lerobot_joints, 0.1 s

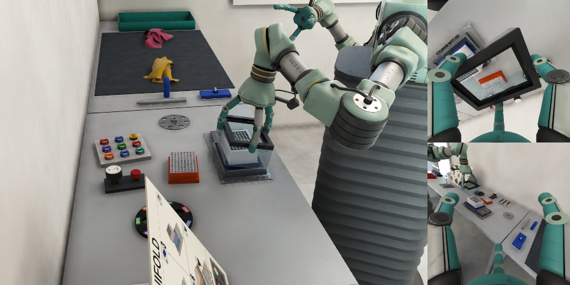R joints 9 38 21 128 -94 84 -130, 397 -208 290, 38 92 -7, 87 -39 -30, 142, tips 0 -82 147, 71 41 147, -71 41 147. L joints 37 76 -25 127 126 -131 26, 375 431 168, 16 10 -98, -47 88 1, 121, tips 0 67 149, 61 -33 148, -61 -34 148. Torso joints 418. Base. Camera 152 1350 683, 28 -82 -50, -94 -33 2
{"right_j1.pos": 8.6, "right_j2.pos": 37.8, "right_j3.pos": 21.2, "right_j4.pos": 127.9, "right_j5.pos": -93.5, "right_j6.pos": 84.1, "right_j7.pos": -130.4, "right_grip.pos": 100, "right_thumb_x.pos": 0.0, "right_thumb_y.pos": -81.8, "right_thumb_z.pos": 146.7, "right_index_x.pos": 70.7, "right_index_y.pos": 40.8, "right_index_z.pos": 146.7, "right_middle_x.pos": -70.7, "right_middle_y.pos": 40.8, "right_middle_z.pos": 146.7, "left_j1.pos": 37.2, "left_j2.pos": 76.4, "left_j3.pos": -24.6, "left_j4.pos": 126.9, "left_j5.pos": 125.5, "left_j6.pos": -130.5, "left_j7.pos": 26.3, "left_grip.pos": 85, "left_thumb_x.pos": 0.0, "left_thumb_y.pos": 66.9, "left_thumb_z.pos": 148.8, "left_index_x.pos": 60.9, "left_index_y.pos": -33.5, "left_index_z.pos": 147.7, "left_middle_x.pos": -60.7, "left_middle_y.pos": -33.7, "left_middle_z.pos": 147.9, "t1.pos": 417.6, "forward.pos": 0.0, "left.pos": 0.0, "turn_left.pos": 0.0}

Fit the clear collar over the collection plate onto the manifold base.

{"right_j1.pos": 8.5, "right_j2.pos": 37.8, "right_j3.pos": 21.3, "right_j4.pos": 128.0, "right_j5.pos": -93.4, "right_j6.pos": 84.2, "right_j7.pos": -130.4, "right_grip.pos": 100, "right_thumb_x.pos": 0.0, "right_thumb_y.pos": -81.8, "right_thumb_z.pos": 146.7, "right_index_x.pos": 70.7, "right_index_y.pos": 40.8, "right_index_z.pos": 146.8, "right_middle_x.pos": -70.7, "right_middle_y.pos": 40.8, "right_middle_z.pos": 146.8, "left_j1.pos": 56.1, "left_j2.pos": 66.6, "left_j3.pos": -41.9, "left_j4.pos": 125.1, "left_j5.pos": 135.6, "left_j6.pos": -141.5, "left_j7.pos": 44.2, "left_grip.pos": 75, "left_thumb_x.pos": 0.0, "left_thumb_y.pos": 49.9, "left_thumb_z.pos": 150.1, "left_index_x.pos": 26.9, "left_index_y.pos": -20.4, "left_index_z.pos": 147.7, "left_middle_x.pos": -26.7, "left_middle_y.pos": -20.6, "left_middle_z.pos": 147.9, "t1.pos": 417.7, "forward.pos": 0.0, "left.pos": 0.0, "turn_left.pos": 0.0}
